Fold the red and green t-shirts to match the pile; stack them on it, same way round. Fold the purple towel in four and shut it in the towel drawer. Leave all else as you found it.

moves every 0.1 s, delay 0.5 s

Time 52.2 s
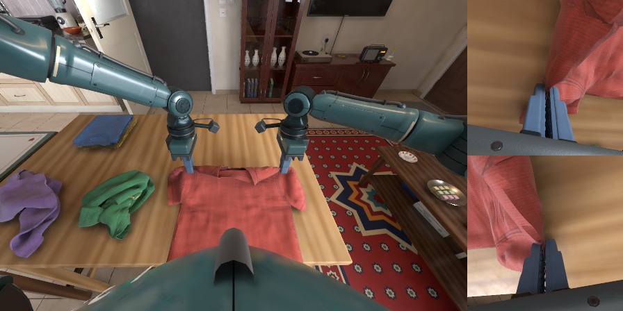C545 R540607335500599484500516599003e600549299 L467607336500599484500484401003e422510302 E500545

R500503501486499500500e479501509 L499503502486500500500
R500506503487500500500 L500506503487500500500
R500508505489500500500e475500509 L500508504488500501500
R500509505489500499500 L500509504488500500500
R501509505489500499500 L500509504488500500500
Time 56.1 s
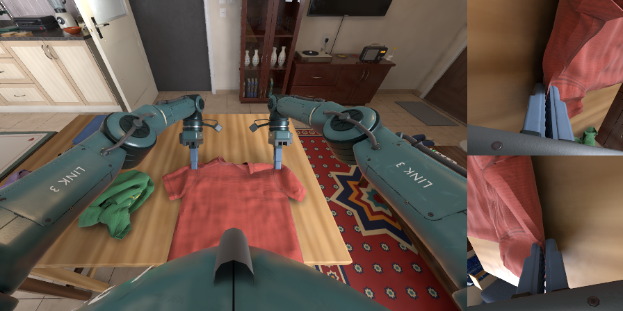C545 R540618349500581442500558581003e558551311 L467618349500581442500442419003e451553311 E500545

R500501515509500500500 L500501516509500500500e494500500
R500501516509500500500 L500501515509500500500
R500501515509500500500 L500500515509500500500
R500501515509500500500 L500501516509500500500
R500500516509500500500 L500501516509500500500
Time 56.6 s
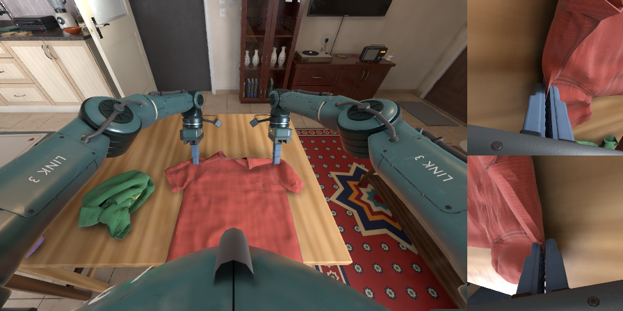C545 R540619355500589454500546589003e561548311 L467619355500589455499455411003e446547311 E500545

R500500516509500500500 L500500516509500500500
R500500514509500500500 L500500515509500500500
R500500509 L501500509506500500500
R500500503502500500500 L500500503
hold
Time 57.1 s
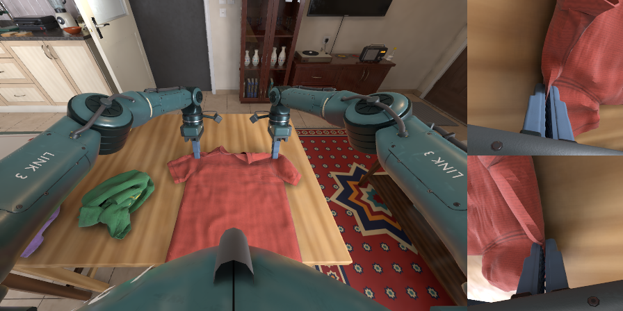C545 R540619364500596471500529596003e563545311 L467620364500596471499471404003e443545312 E500545

R500500500
hold
R500500500500500500531 L500500500500500500532
hold
L499500499499499501500
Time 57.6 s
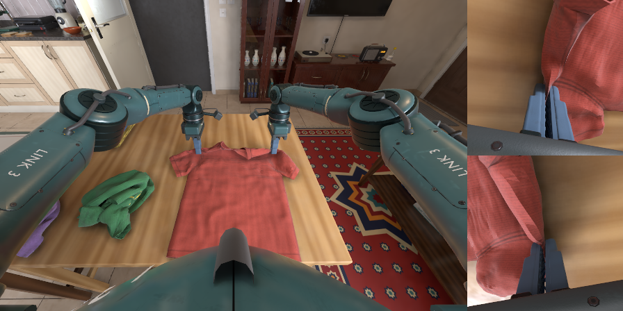C545 R540619368500598480500520598003e564544311 L467619369501598481499481402003e442544312 E500545

hold
hold
hold
R500501501 L501500500501500500500
R500500505503500500500 L501500505503500500500
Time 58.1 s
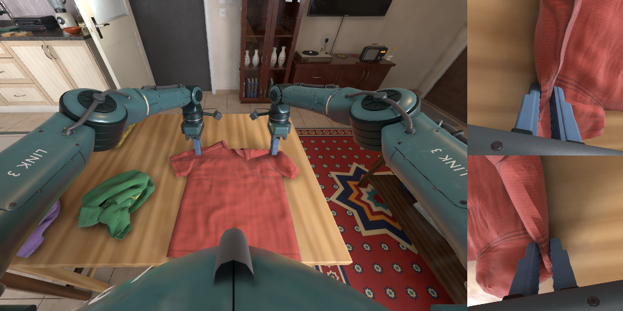C545 R540619368500598481500519598023e564544311 L467619369500598481500481402023e442544312 E500545

R500500509505500500500 L500499510505500500500
R500499513507500500500 L500499512507500500500
R500499513507500500500 L500499513507500500500
R500499513507500500500 L499499513507500500500
R500498513507500500500 L500499513507500500500
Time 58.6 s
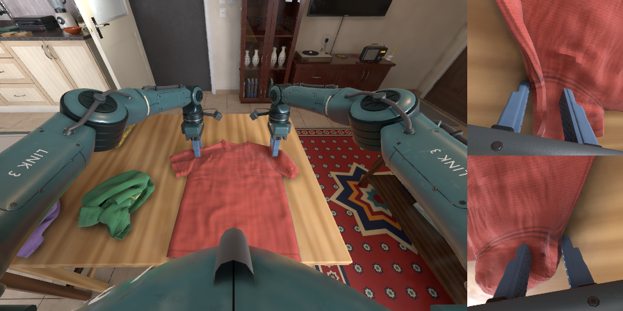C545 R540619369500598482500518598034e564544311 L467619369500598482500482402035e442544312 E500545

R500495508505500500500 L500494508506500500500
R500489503504500500500 L500489503
R500486500 L500486501502500500500
R500486500502500501500e506486500 L500487500502500500500
R500486500 L500486500
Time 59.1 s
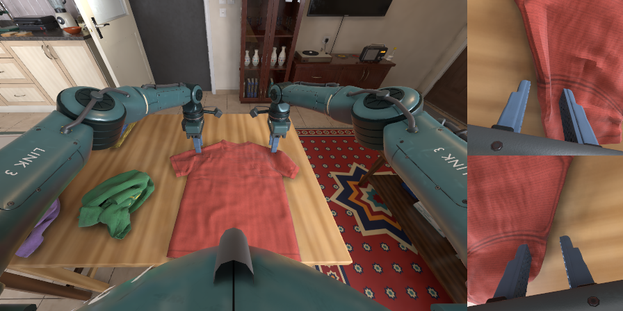C545 R541619375500600493500507600034e565543311 L467619375500600493500493400035e442543312 E500545

R500487500501500500500 L500487499501500500500
R500492500 L500491500
R500497500
hold
hold
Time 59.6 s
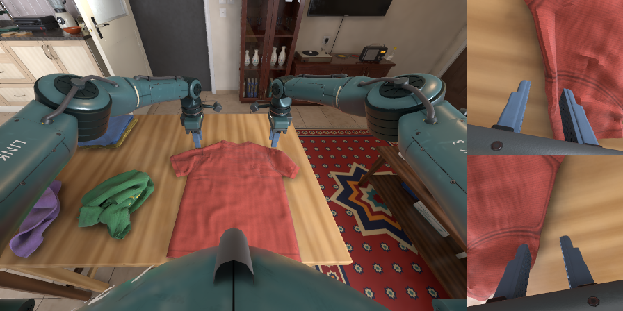C545 R540613377500600499500501600034e568538311 L467613377500600499500499400035e438538311 E500545

R503498496500506500515 L510498487500506500507
R505497493500513500500 L519496474500512500500
R507496492500516500500 L523493468501516500500
R506497492500515500500 L522494469500516500500
R507497493500515500500e515495496 L522495469500515500500e495483496
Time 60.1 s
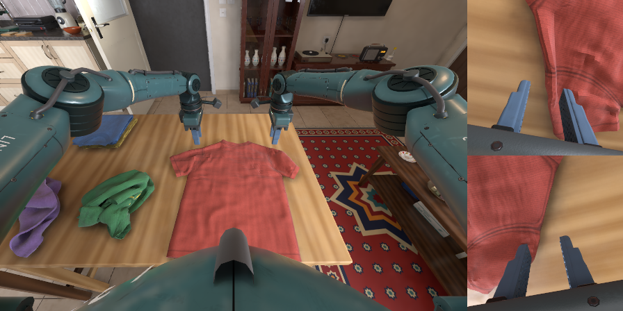C545 R540610377500600499500501600034e569535310 L467610377500600499500499400035e437535311 E500545

R507497492500515500500 L523495468500515500500e498483496
R507496492500516500500 L523495468500515500500e500486497
R506496492500515500500 L522495469499516500500e501488497
R506496492500515500500 L522495469500516500500
R507497492500515500500 L523495468500515500500
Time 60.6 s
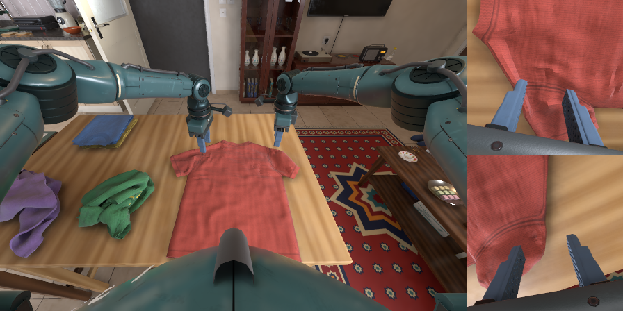C545 R543608373500600500525500597049e576531309 L478608362500600500475500403042e431527309 E500545

R507497493500515500500 L523495468500515500500
R506497492500515500500e513499495 L522495469499515500500
R506497492500515500500e514501495 L522495469499515499500e509491498
R506497493500515500500e511498495 L522495470500515500500
R506498493500515500500 L524498470500515500500
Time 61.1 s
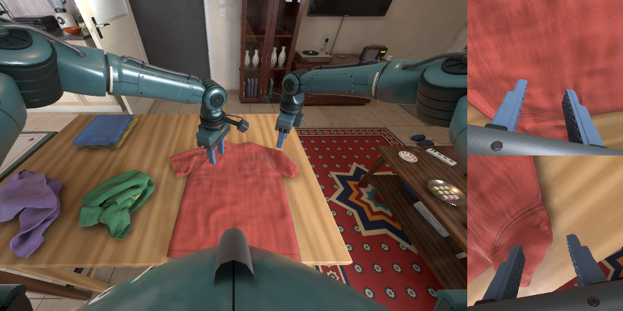C545 R547606369500600500551500586049e582528306 L490605345500600501449500414042e432520308 E500545

R505500494500514500500 L525502471500514500500
R505502494500514500500 L526504471500514500500
R505502494500514500500 L525504472500514500500
R505502494499514500500 L525503471499514500500
R504501494499514501500 L525503471499514500500e524499499
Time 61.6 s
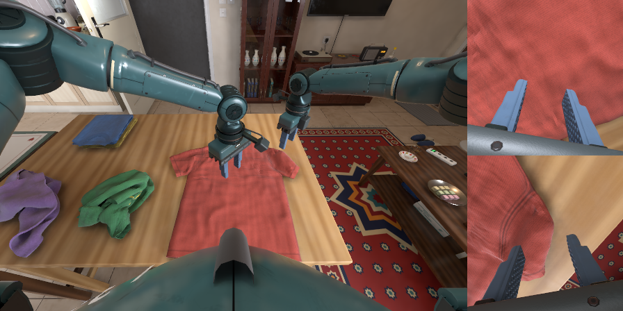C545 R550605365500600500573499568049e588526304 L502603329500600501427500431042e437516307 E500545

R504502494500513501500e510503496 L525504471500514500500
R505501494500513500500e509502496 L525504472500513500500
R505502494500514500500e507501497 L526503471500513499500
R504502494500514500500 L525503472500514499500
R504502494500514500500 L525504471500514500500
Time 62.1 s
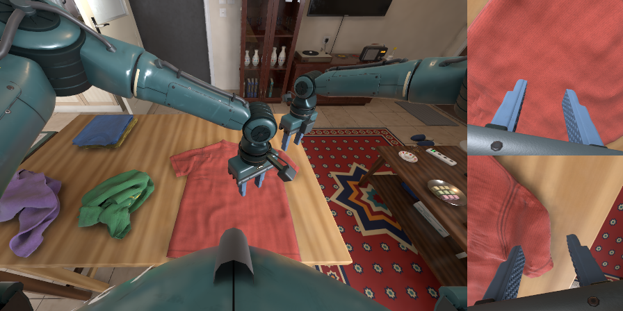C545 R553606362500600500588500547049e591525302 L515604313500600500412500452042e448516307 E500545

R505501495500514500500 L525504472500514500500
R505501495500514500500 L525503472500514500500
R504503494500513500500 L524504473500513500500
R503509495500509500500 L517511480500510500500
R502516497500506500500e504513500 L510519488500507500500e511523502
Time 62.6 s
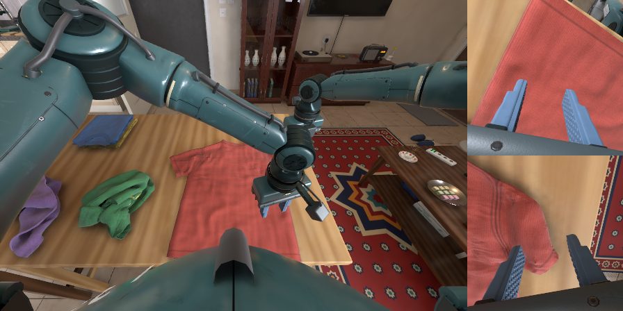C545 R555607359500600500597500524049e595526300 L528607298500600500403500476042e462517306 E500545

R501520499500505500500 L506522493500505500500e505531505
R501520499500505500500 L506521493499504499500e504529504
R501512499 L504513496e502517502
L501505499e500507501
hold
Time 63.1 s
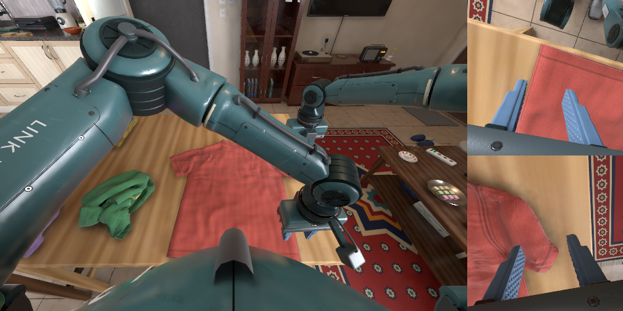C544 R557610356500600500600500504049e597527299 L538611287500600501400500496042e473524304 E500545

hold
hold
hold
R500501500 L500501500
R500503500 L500502500
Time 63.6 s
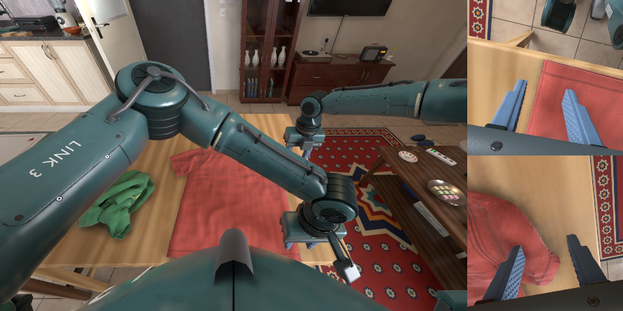C545 R557616356500600500600500500049e598530300 L540617285501600500400501500042e474532305 E500545

R500504500 L500503500
R500504500 L500503500
R500504500 L500503500
R500503500 L500503500
R500503500 L500503500
R499503500 L500503500
R499504500 L500503500
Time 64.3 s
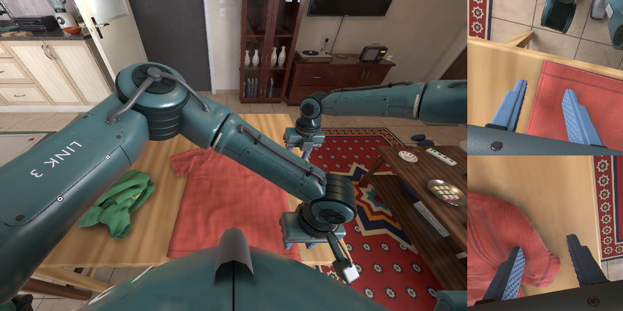C545 R557617356500600500600500500049e597531300 L540618285501600500400501500042e474533305 E500545

R500504500 L500503499
R500504500 L500503499
R500503500 L500503500
R500503500 L500503500
R500503500 L500503500
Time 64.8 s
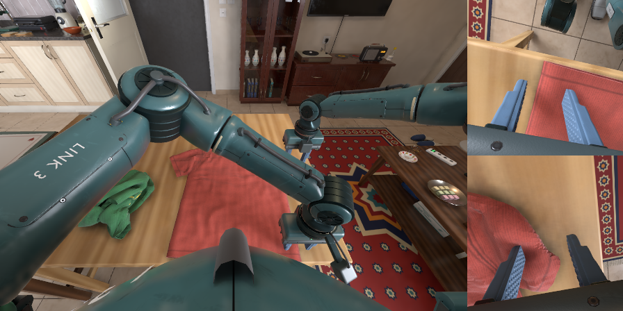C545 R557619356500600500600500500049e597532300 L540620285501600500400501500042e474534305 E500545

R500504500 L500503500
R500504500 L500503500
R500504500 L500502500
R500503500 L500502500
R500503500 L500503500
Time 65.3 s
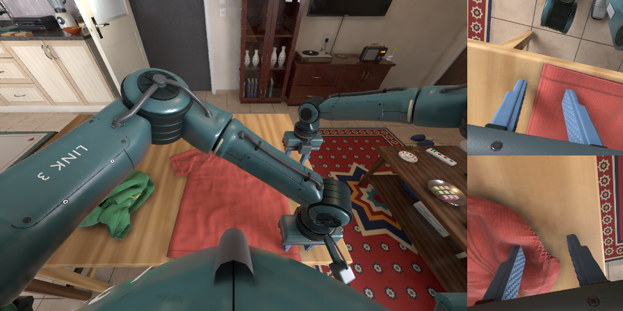C545 R557621356500600500600500500049e597533301 L540621285501600500400501500042e475535305 E500545

R500504500 L500503500
L500503500
hold
L500503500500500500500
hold
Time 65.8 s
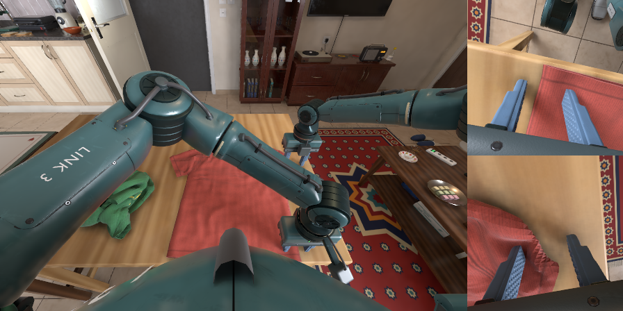C545 R557622356500600500600500500049e597534301 L540622285501600500400501500043e475535305 E500545

R501503500499500500460 L500503500500500500460
R501503500499500500460 L500503500500500500460
R501503500500500499460 L500502500500500499460
R501503499500500499461
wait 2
L501503501
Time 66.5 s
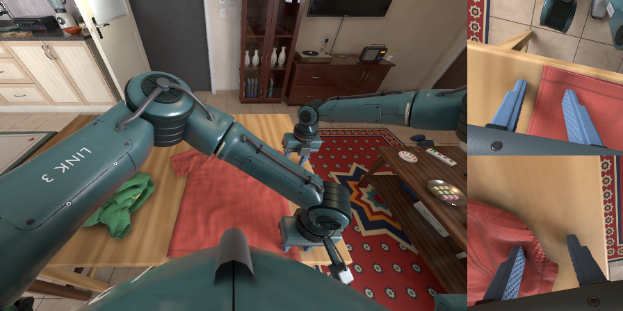C544 R557622356499600500600501500044e597535301 L540622285499600500400499500037e475535305 E500545

hold
hold
R502504500
L500502501
hold
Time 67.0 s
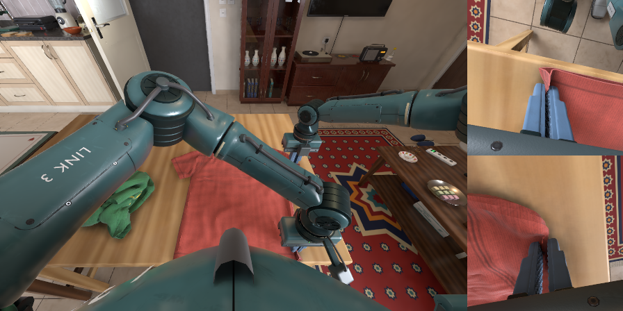C545 R557622356499600500600501500002e597534301 L540622285500600500400500500003e475535305 E500545

L500503501
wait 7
R498496499500500497500 L498499501500500498500
R494488499501500495500 L497495501500500495500e483503507
R489483499501500494500 L495492500500500492500e477504509
R488481499501500495500 L495491500500500492500e478505508
R487481500502500495500 L495491500500500492500e478501507
R487482500502500495500 L495492500499500492500e481497505
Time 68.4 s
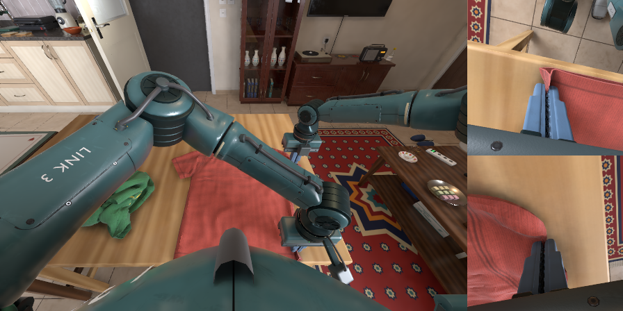C545 R557622356501600500600499500002e596534301 L540622285501600500400501500003e474535305 E500545

R485483500501500495500 L494493501500500492500e482496504
R484484500501500495500 L493493501500500493500
R482485500501500495500 L493493500500500493500
R481486500501500496500 L493493500500500492500
R481488500502500496500 L493494500500500492500
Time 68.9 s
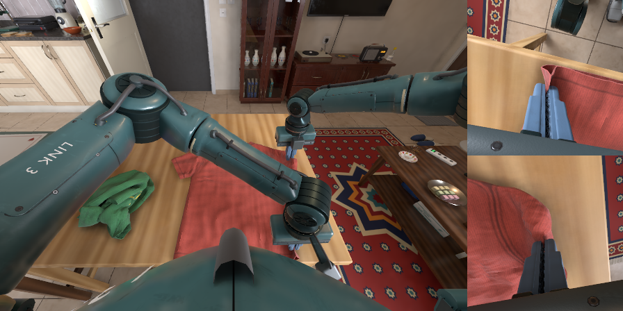C545 R551613356510599503600490500002e592528302 L538618285514599500401514500003e465537309 E500545

R481490500502500495500 L493495500500500492500
R480492499501499495500 L492496500500500492500
R479493500501499495500 L492496500500500492500
R479494500502500495500e475495504 L492497500500500493500
R479496500502500495500e474495503 L492498500500500493500
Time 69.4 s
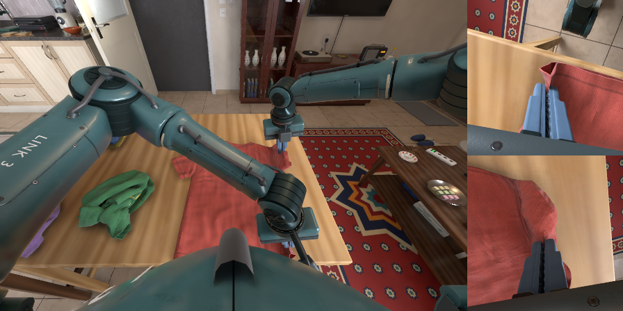C545 R541604356518598505598482499002e582522305 L534614285529596500404529500003e452535311 E500545

R480498500501499495500 L492499500500500492500
R479500500501499495500 L492499500500500492500
R479502500502500496500 L492500500500500492500
R479504500502500496500 L492500500500500492500
R480505500501499495500 L492501501500500492500
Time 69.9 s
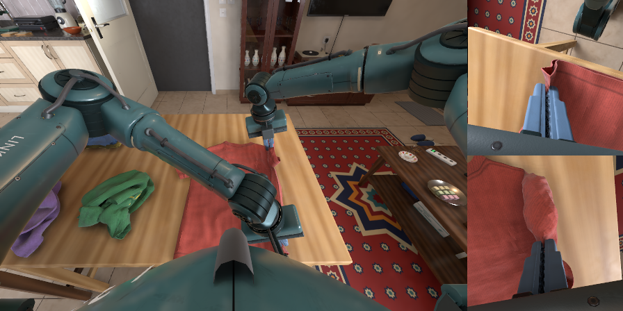C545 R531601356527596508596473499002e572521307 L530612285541591500409541500003e443536312 E500545

R480507500501499495500 L492502500500500492500
R481509500502500495500 L493503500500500493500
R482510500502500495500 L493503500500500493500
R483511500502499495500 L493503500500500492500
R483512501502499496500e479519500 L493504500500500492500
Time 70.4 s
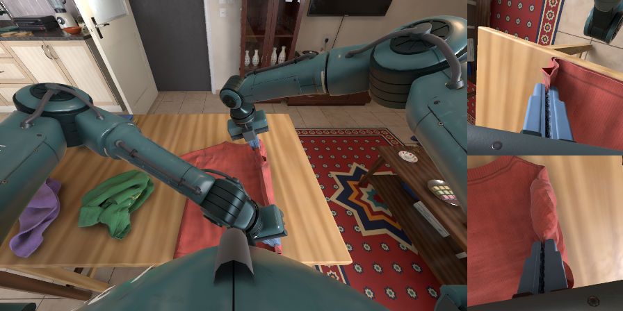C545 R519602356535593511593464500002e556523309 L525612285555583500417555500003e428542310 E500545

R484513500501499496500e482524500 L494505500500500492500
R485514500501499495500e480525498 L495505501500500492500
R486515500502499495500e480525497 L495505500500500492500
R487516501502499495500e480524496 L495505500500500492500
R489517500501499496500e479523494 L496505500500500492500
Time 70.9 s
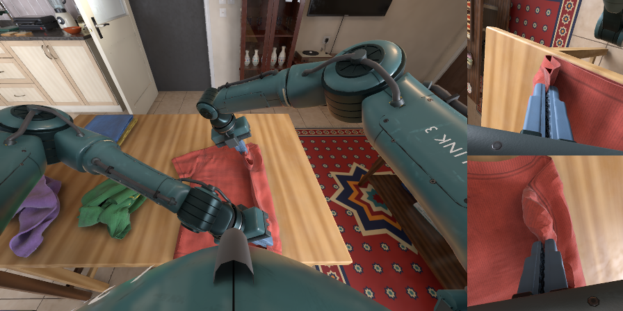C545 R509607356543589514590456499002e543530309 L521614285566575500425566500003e417550306 E500545

R491516500501499496500e482520493 L496506501500500493500
R495509500e489513496
R498504500501500499500e496505498
Re500501500 L500500500
hold
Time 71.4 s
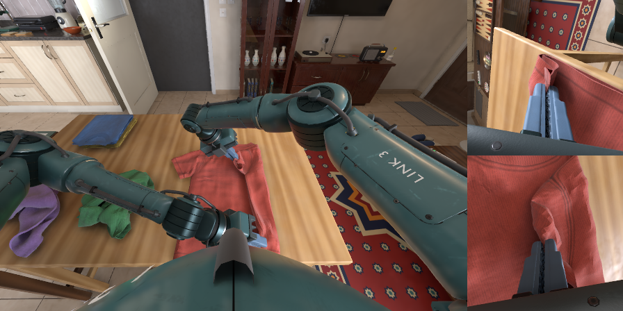C545 R502615356551585516586449500002e533543307 L519616285576565500435576500003e407558300 E500545

hold
R499499500 L498500500500500499500
R498500501 L496500499
R497500500 L495500499
R498500500 L495500499
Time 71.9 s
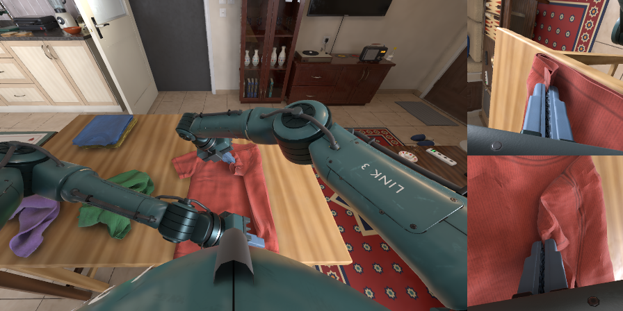C545 R501618356553583517585447499002e530546306 L518617285578562500438578500003e405560298 E500545

R498500500 L494501500
R498500501 L495501500
L497500500
hold
R500500499499499500500
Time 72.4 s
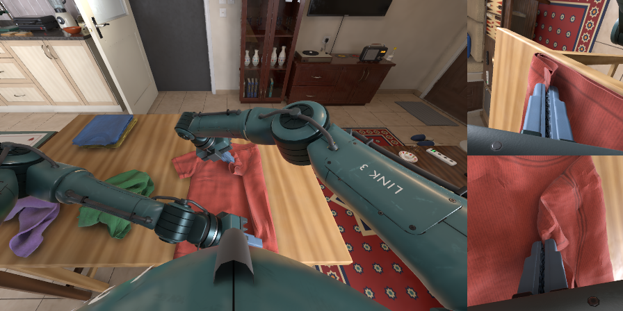C545 R500618356552583517585447499002e529546305 L516617284579562500438579500003e402560297 E500545

hold
R500500500500500500500
R500500500500500500528 L500500499500500499522
R500500500501500500500 L500501500
L500501500501500500500
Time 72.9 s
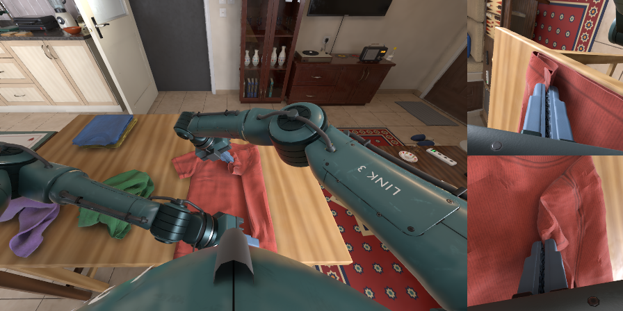C545 R499618356552583517585447500002e528547305 L515617284579562500438579500003e401559296 E500545

R500499500 L499499500
R499499500 L498497500
R497498500 L497496500
R496499500 L497496500
R494499500500500501500 L494497500
